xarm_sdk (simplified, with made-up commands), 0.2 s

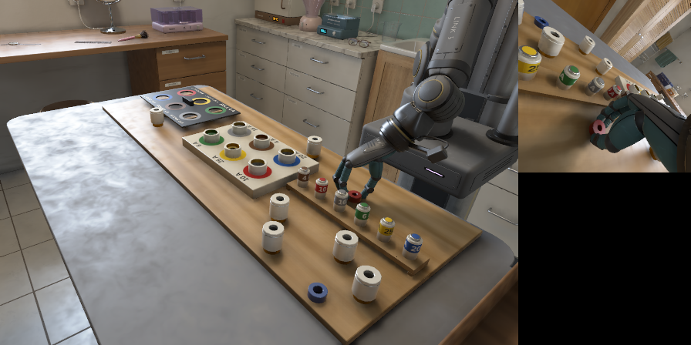R 427 84 26, 0 0 -100, 74 -67 0, 19, tips 13 24 104, 20 57 105, 6 56 105. Base. Camera 938 408 408, -55 -66 -52, -78 62 4
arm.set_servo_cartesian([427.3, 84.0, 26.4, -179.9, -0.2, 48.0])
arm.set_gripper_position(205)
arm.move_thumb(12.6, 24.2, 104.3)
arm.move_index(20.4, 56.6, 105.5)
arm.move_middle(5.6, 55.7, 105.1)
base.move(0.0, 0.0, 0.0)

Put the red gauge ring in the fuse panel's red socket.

arm.set_servo_cartesian([427.8, 83.1, 32.1, -180.0, -0.2, 48.5])
arm.set_gripper_position(47)
arm.move_thumb(13.1, 29.9, 103.3)
arm.move_index(19.4, 52.1, 104.4)
arm.move_middle(5.4, 53.6, 104.1)
base.move(0.1, -0.1, 0.0)
